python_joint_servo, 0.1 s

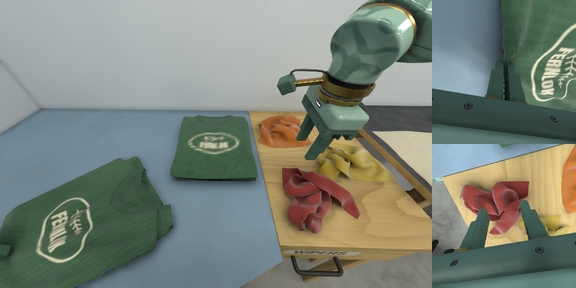R joints 145 46 -115 117 -97 98 -54, 462 -202 1009, 8 -1 -100, 100 -3 8, 46. L joints 54 123 -69 129 126 -54 -134, 294 463 853, 15 -22 -96, 52 -81 27, 4. Torso joints 214. Base. Head 0 43. Camera 205 0 1252, 73 0 -68, 0 -100 0
right.servo_j([2.530, 0.796, -2.011, 2.045, -1.695, 1.709, -0.945])
right.gripper.move(0.046)
left.servo_j([0.940, 2.152, -1.210, 2.253, 2.203, -0.947, -2.341])
left.gripper.move(0.004)
torso.move(0.214)
base.move(0.000, 0.000, 0.000)
head.move(0.001, 0.751)

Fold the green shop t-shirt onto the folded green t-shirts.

right.servo_j([2.530, 0.795, -2.011, 2.045, -1.696, 1.709, -0.945])
left.servo_j([1.020, 2.165, -1.316, 2.167, 2.323, -0.977, -2.546])
left.gripper.move(0.000)
head.move(0.003, 0.752)
